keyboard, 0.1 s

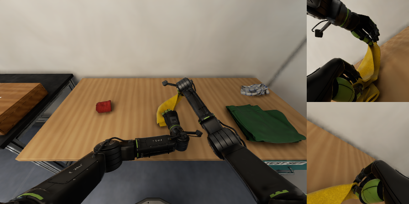R 181 502 611, 7 98 20, 31 -21 93, 0, tips 17 45 122, 20 58 125, 2 48 127, -13 47 122, -27 49 109. L 104 559 454, -9 79 61, 11 62 -78, 4, tips 17 -43 120, 21 -61 124, 4 -63 124, -12 -61 122, -28 -63 109. Base. Head 0 43. Camera 1404, 0 68 73, 100 0 0

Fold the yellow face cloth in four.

L> s1 x4 thumb 0 -1 -1 index 0 2 -1 middle 0 1 0
